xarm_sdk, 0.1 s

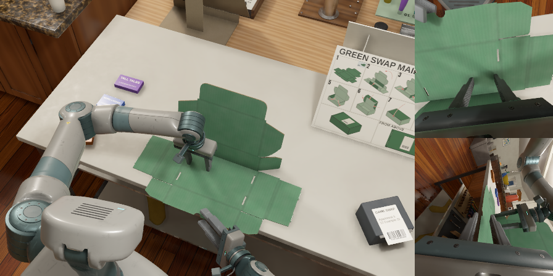R 434 33 14, 40 88 -25, 42 6 91, 36. L 594 151 16, 14 2 -99, -15 99 0, 60. Base. Camera -70 -306 1299, 49 31 -82, 52 -85 -1
right.set_servo_cartesian([433.5, 32.9, 13.9, 105.3, -20.1, 150.1])
right.set_gripper_position(238)
left.set_servo_cartesian([593.7, 150.9, 16.2, 179.9, 8.1, -171.6])
left.set_gripper_position(396)
base.move(0.0, 0.0, 0.0)

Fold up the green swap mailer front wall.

right.set_servo_cartesian([449.1, 35.0, 35.7, 107.9, -23.6, 148.7])
left.set_servo_cartesian([593.7, 150.6, 4.4, 179.9, 8.0, -171.7])
left.set_gripper_position(400)
base.move(0.1, 0.0, 0.0)
